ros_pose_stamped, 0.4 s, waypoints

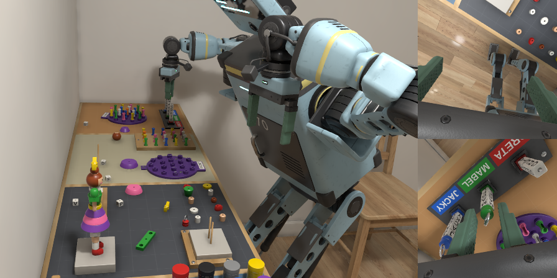R 135 -646 109, 0 0 -100, 70 71 0, 28. L 321 244 280, 0 0 -100, 0 -100 0, 110. Base. Camera 892 926 576, -49 -80 -35, -86 50 8
right_pose: {position: {x: 0.1345, y: -0.6456, z: 0.1088}, orientation: {x: -0.380, y: -0.925, z: -0.001, w: 0.001}}
right_gripper: {position: 0.0283}
left_pose: {position: {x: 0.3209, y: 0.2440, z: 0.2800}, orientation: {x: 1.000, y: 0.001, z: 0.000, w: 0.001}}
left_gripper: {position: 0.1100}
base: {forward: 0.0000, left: 0.0000, turn_left: 0.000}

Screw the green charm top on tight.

right_pose: {position: {x: 0.1345, y: -0.6465, z: 0.1089}, orientation: {x: -0.329, y: -0.944, z: -0.001, w: 0.002}}
right_gripper: {position: 0.0103}
left_pose: {position: {x: 0.3210, y: 0.2444, z: 0.2802}, orientation: {x: 1.000, y: 0.001, z: 0.000, w: 0.001}}
